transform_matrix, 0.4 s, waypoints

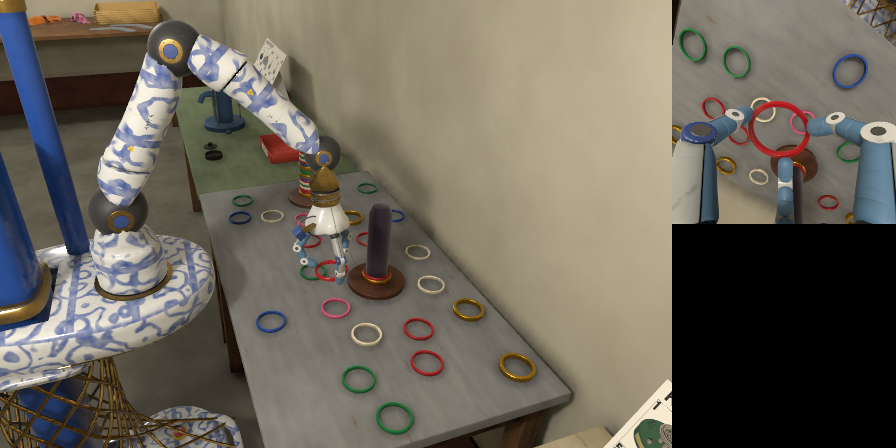R 462 -133 177, 2 -16 -99, -8 98 -16, 62, tips 0 -48 149, 29 19 133, -29 19 133. Base. Camera 168 -989 837, 29 80 -52, 95 -33 2
matrix: -0.997 -0.078 0.018 0.462 -0.080 0.984 -0.158 -0.133 -0.006 -0.158 -0.987 0.177; gripper: 0.062; thumb: 0.000 -0.048 0.149; index: 0.029 0.019 0.133; middle: -0.029 0.019 0.133
base: 0.000 0.000 0.000

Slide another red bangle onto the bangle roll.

matrix: -0.996 -0.085 0.018 0.577 -0.087 0.986 -0.139 -0.042 -0.006 -0.140 -0.990 0.258; gripper: 0.047; thumb: 0.000 -0.040 0.149; index: 0.025 0.014 0.131; middle: -0.026 0.016 0.132
